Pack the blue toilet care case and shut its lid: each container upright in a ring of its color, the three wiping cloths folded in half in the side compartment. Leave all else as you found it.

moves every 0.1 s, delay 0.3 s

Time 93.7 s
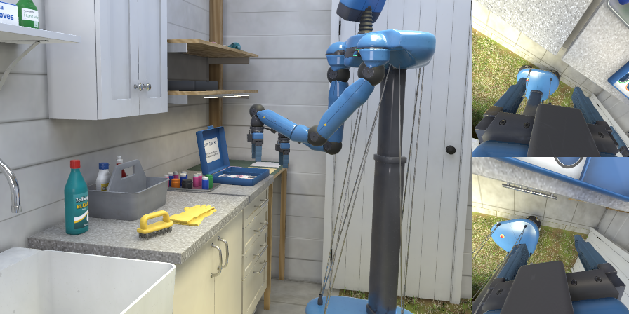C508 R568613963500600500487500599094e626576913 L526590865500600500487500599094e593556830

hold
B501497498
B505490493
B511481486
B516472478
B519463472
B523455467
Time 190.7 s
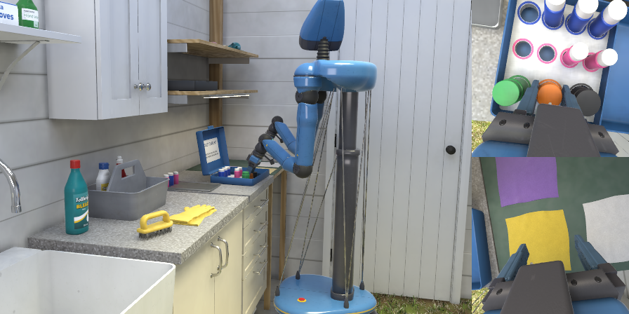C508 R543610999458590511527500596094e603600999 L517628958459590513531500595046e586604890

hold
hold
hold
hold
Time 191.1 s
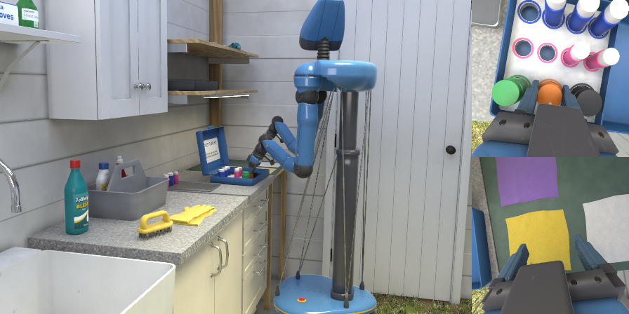C508 R543610999458590511527500596094e603600999 L517628958459590513531500595046e586604890

hold
L500500500500500500510
L500500500500500500506
hold
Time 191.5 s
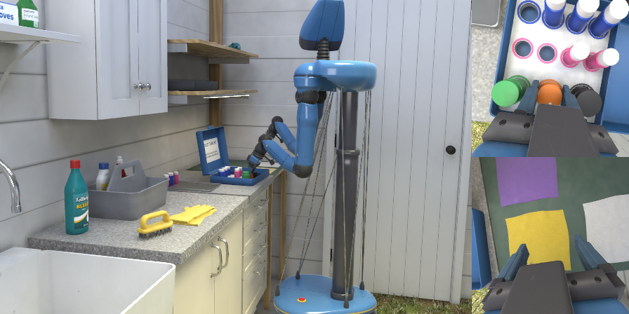C508 R543610999458590511527500596094e603600999 L517628958459590513531500595046e586604890

hold
hold
hold
L500496500
L500490500
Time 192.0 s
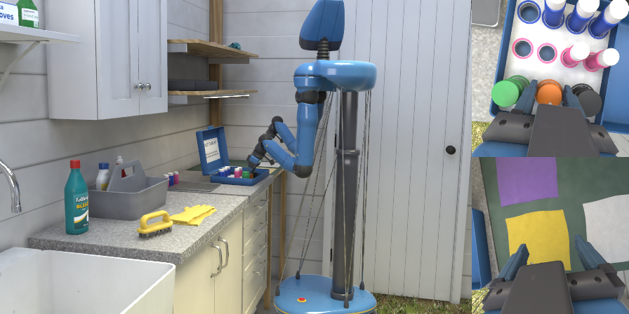C508 R543610999458590511527500596094e603600999 L517628958459590513531500595052e586604890

L500481500
L501471500
L500469500
L497473499
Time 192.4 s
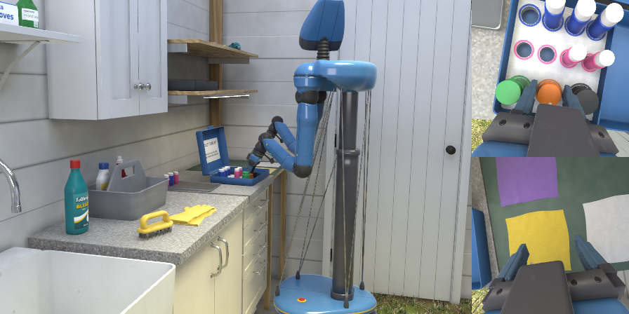C508 R543610999458590511527500596094e603600999 L517624958459590513531500595052e585604892

L497482499500500500500
hold
L499499500
hold
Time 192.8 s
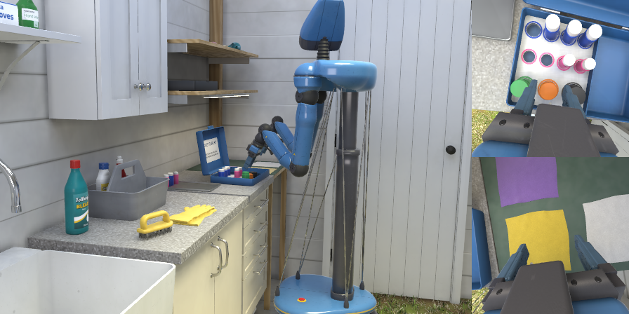C508 R543610999458590511527500596094e603600999 L516612958459590514531500595052e581603897

L500499500
L496499497500500500488
L487499492
L479499487
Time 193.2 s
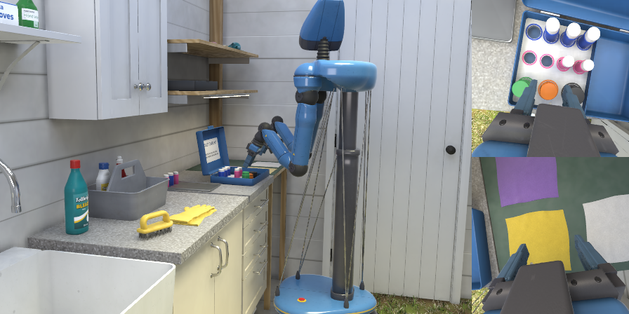C508 R543610999458590511527500596094e603600999 L516612958459590514531500595052e581603897

L472498483
L468498480
L466498479
L465497479
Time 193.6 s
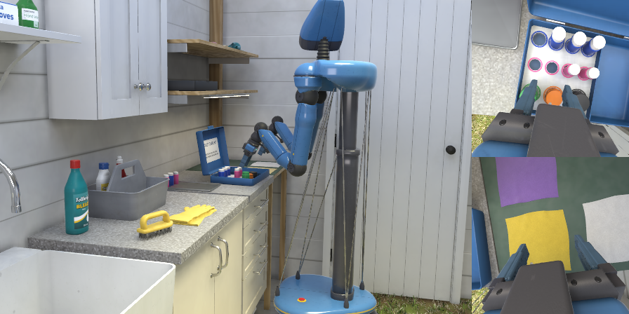C508 R543610999458590511527500596094e603600999 L507611953459590514532500595040e578603898

L464497479
L464497479
L464497478
L464498479
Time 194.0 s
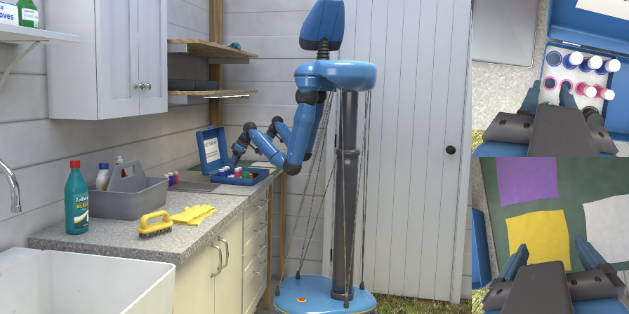C508 R543610999458590511527500596094e603600999 L491611944459590514532500595040e571602899

L464499480
L463499481
L462499482
L462499483
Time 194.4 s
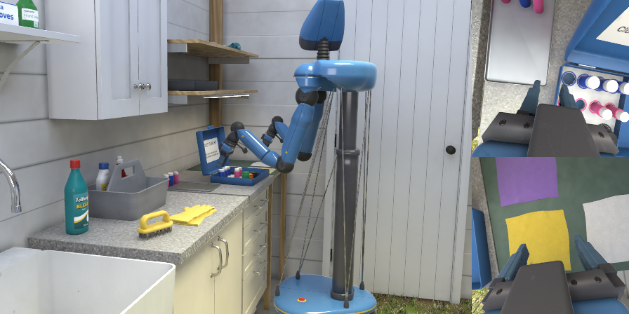C508 R543610999458590511527500596094e603600999 L475610935459590514532500595040e561599900

L462499483
L462499483
L463500483
L462500484
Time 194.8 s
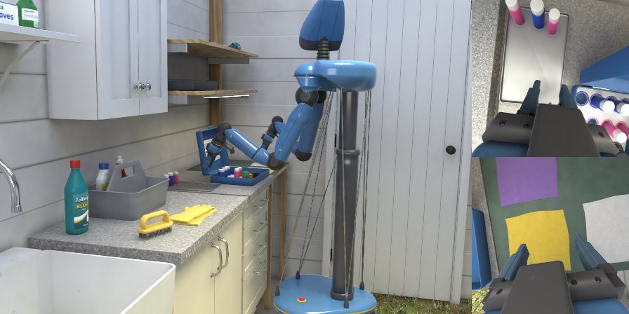C508 R543610999458590511527500596094e603600999 L457610927459590514532500595040e549595899

L462500486
L461500488500499501500
L460500490500497501500
L459500492500496501500
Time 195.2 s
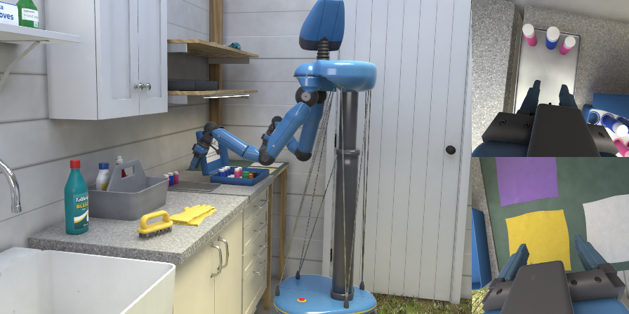C508 R543610999458590511527500596094e603600999 L440610920459590514532500595040e536588898

L459500495500496501500
L461500496500496501500
L464499496500496500500
L471499496500497500500
